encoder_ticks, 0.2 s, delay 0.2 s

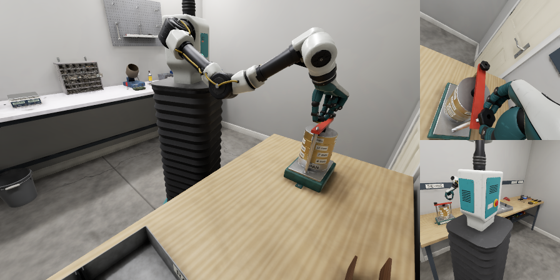R joints 51 14 73 41 -100 -43, 613 -261 275, -1 0 -100, 65 76 -1, 25, tips 14 28 124, 24 68 125, 7 68 125, -10 43 56, -22 42 51. Torso joints 457. Base. Camera 517 -947 484, -36 82 -45, 92 40 0
2629,2212,2876,2512,913,1557,25,14,28,124,24,68,125,7,68,125,-10,43,56,-22,42,51,457,0,0,2048

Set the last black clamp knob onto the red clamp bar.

2634,2202,2861,2501,922,1549,10,16,52,116,22,55,121,6,56,121,-10,43,56,-21,41,52,457,0,0,2048
